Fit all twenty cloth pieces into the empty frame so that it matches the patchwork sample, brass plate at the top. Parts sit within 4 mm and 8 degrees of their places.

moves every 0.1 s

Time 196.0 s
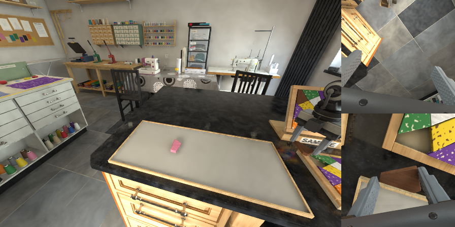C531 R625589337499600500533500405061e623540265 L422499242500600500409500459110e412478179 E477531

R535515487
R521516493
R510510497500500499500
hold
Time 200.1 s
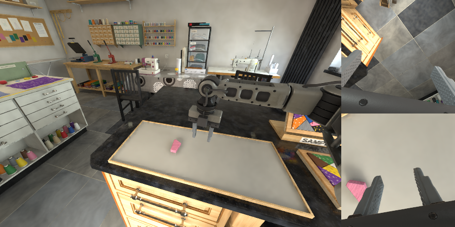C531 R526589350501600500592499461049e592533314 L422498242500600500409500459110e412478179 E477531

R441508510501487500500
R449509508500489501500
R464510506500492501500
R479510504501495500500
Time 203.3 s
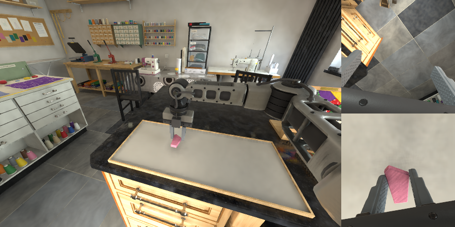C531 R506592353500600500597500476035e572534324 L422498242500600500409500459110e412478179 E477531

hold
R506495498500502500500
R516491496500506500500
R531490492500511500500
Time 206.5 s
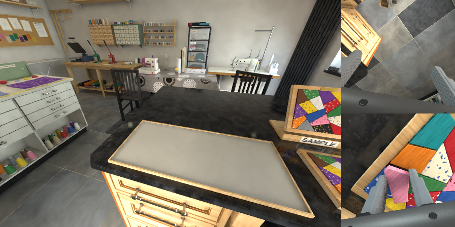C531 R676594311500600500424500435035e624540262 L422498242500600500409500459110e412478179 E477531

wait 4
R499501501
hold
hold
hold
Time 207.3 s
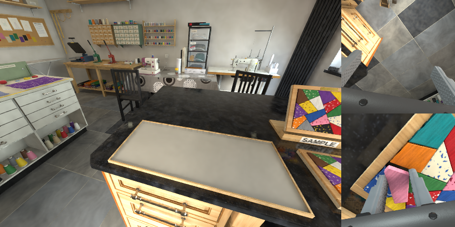C531 R676594312500600500424500435035e624540262 L422498242500600500409500459110e412478179 E477531

R501502500
R501504500
R500506500
R500506500500501500500
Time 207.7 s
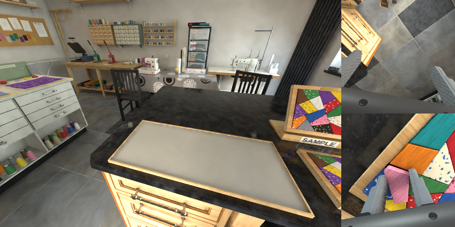C531 R676596311500600500424500435035e624541262 L422498242500600500409500459110e412478179 E477531

R500505500
R500504500
R500502499
hold
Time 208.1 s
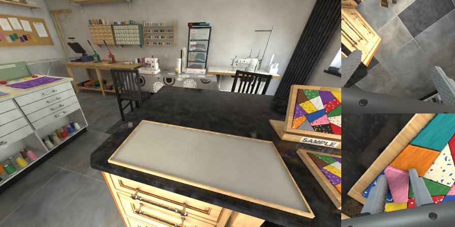C531 R676597311500600500424500435035e624541262 L422498242500600500409500459110e412478179 E477531

hold
hold
R500500500500500500510
R500500500500500500507
hold
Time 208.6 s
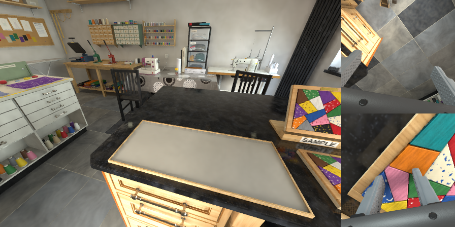C531 R676597311500600500424500435043e624541262 L422498242500600500409500459110e412478179 E477531

hold
R500496500
R500489500
R498485499500501500500
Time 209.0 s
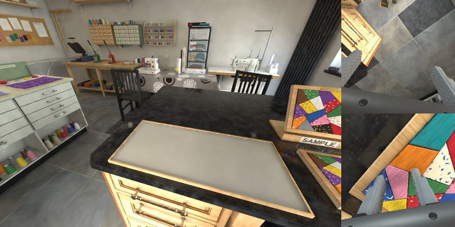C531 R676595311500600500424500435042e624540261 L422498242500600500409500459110e412478179 E477531

R495486497500504500500
R489482493500508500540
R482473488500514500540
R475465484500519500540
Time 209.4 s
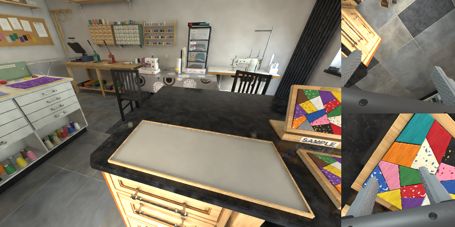C531 R671586308500600500416500445080e624539254 L422498242500600500409500459110e412478179 E477531

R471461481500523500531
R469462479500525500500e495479465
R468466479500525501500e493469465
R468471480500523501500e490465468
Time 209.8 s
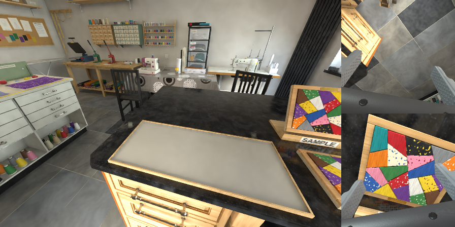C531 R659570299501600500403501478110e623531238 L422498242500600500409500459110e412478179 E477531

R471479483500521501500e490476473
R478487487500517501500
R486494491500511502500
R493498495500506502500
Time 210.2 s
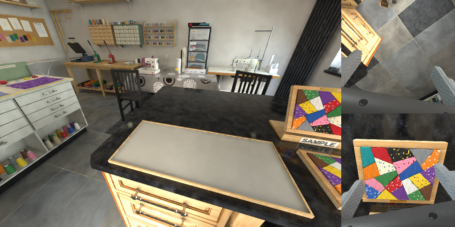C531 R649564293501600500400501502110e620524229 L422499242500600500409500459110e412478179 E477531

R497499499
R499500500
R500500500500500500500
hold
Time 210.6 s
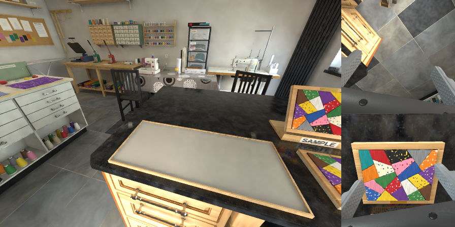C531 R649564293500600500400500505110e619524229 L422499242500600500409500459110e412478179 E477531

R500500500
hold
hold
hold
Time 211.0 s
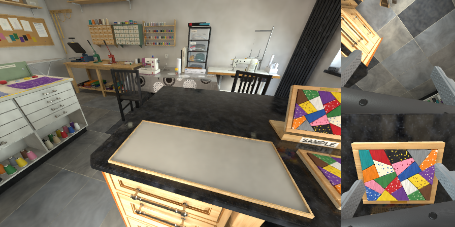C531 R649564293500600500400500505110e619524229 L422499242500600500409500459110e412478179 E477531

hold
hold
hold
hold
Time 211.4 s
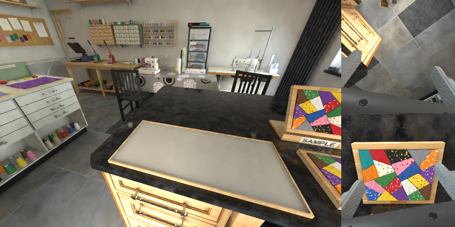C531 R649564293500600500400500505110e619524229 L422499242500600500409500459110e412478179 E477531

done
